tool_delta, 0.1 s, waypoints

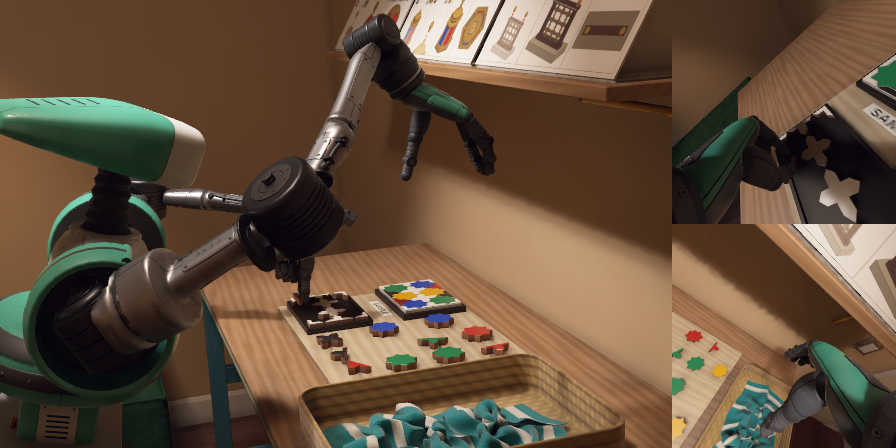R 145 248 1384, 0 100 0, 98 0 21, 96, tips 15 -12 123, 21 106 124, 4 106 125, -13 107 122, -28 104 102. L -104 580 1877, 0 100 0, 25 -1 -97, 4, tips 16 -33 124, 16 -59 126, 6 -45 63, -10 -43 56, -22 -42 50. Base. Camera 636, -1 23 97, 100 6 0

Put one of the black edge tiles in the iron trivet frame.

R500500500500500500500 L500500502501500501496t501488497i502512496m500500500r500500500l500500500 B501500500
